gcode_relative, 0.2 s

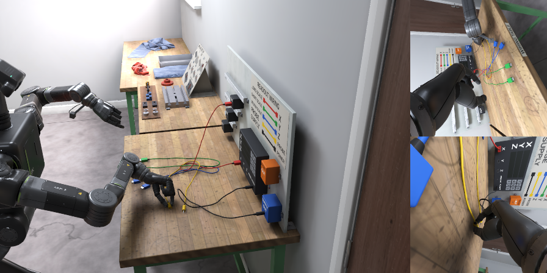R 548 -65 13, 19 -70 -69, 98 17 10, 0, tips 13 37 124, 17 59 126, 6 44 68, -10 40 61, -21 39 54. L 373 327 194, 66 24 -71, -35 94 0, 19, tips 15 -23 125, 15 -70 126, 7 -44 74, -10 -40 66, -22 -39 59. Base. Camera 510 -1303 908, 14 89 -44, 99 -17 -3

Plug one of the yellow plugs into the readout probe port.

T1 G91 G1 X0.5 Y0.3 Z1.3
T1 M100 (thumb) 0.5 2.3 -1.0
T1 M100 (index) 0.6 -2.7 -2.2
T1 M100 (middle) 0.0 0.0 -1.9
T1 M100 (ring) 0.1 0.8 -1.5
T1 M100 (little) 0.1 -0.3 -1.3
